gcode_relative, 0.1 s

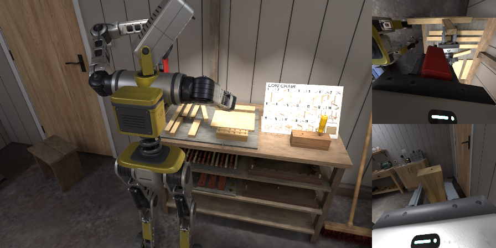R 464 111 970, -6 100 3, 100 6 -2, 44. L 388 61 1197, 0 -2 -100, 97 -23 0, 42. Base. Camera -807 -407 1620, 81 25 -53, 26 -96 -4

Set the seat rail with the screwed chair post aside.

T1 G91 G1 X2.1 Y1.4 Z0.1 A-0.5 B0.1 C0.3 S34.7
T2 G91 G1 X0.0 Y0.0 Z0.0 A0.0 B0.0 C0.0 S31.8
